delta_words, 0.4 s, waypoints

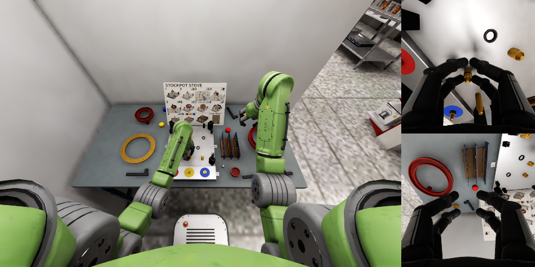R 230 504 422, 2 96 28, -100 0 7, 30, tips 18 -23 146, 18 23 147, -18 23 147, -18 -23 147. L -81 766 377, 0 100 -1, 50 0 87, 1, tips 19 9 145, 18 -8 144, -18 -14 146, -18 14 146. Base. Head 0 55. Camera 825, 0 82 57, 100 0 0

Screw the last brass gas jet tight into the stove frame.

R right 0 open 1t500500501i500500500m500500500r500500500 L down 1 tipaway 0 close 1t500495498i500507497m500514495r500486495 B500500500
